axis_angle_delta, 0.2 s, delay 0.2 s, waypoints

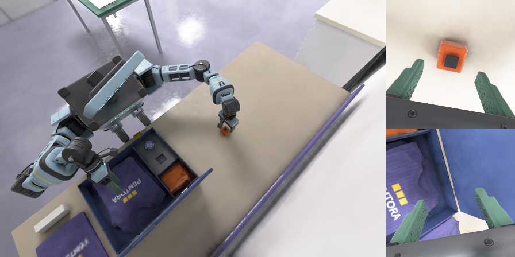R 557 -197 1137, 57 -1 -82, 82 0 57, 70. L 599 418 892, 0 0 -100, -100 6 0, 74. Base. Camera 871 -13 1850, -37 25 -89, 66 75 -6

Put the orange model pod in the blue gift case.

right position: 0.0 0.0 0.0; rotation: 0.41 0.78 0.47 0.4
left position: -0.2 -0.2 -2.8; gripper: 7.1
base: 0.0 0.0 0.0
